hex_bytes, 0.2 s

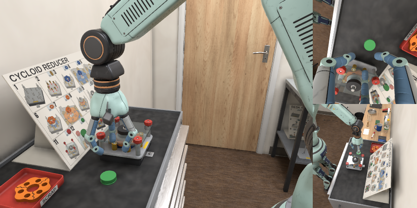R -113 327 535, 1 100 0, -94 1 35, 54, tips 0 -35 147, 31 17 146, -30 18 147. Base. Camera 1380, 0 37 93, 100 0 0

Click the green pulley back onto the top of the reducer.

88981B8F48088093929E8800800800800800800800800800800800800
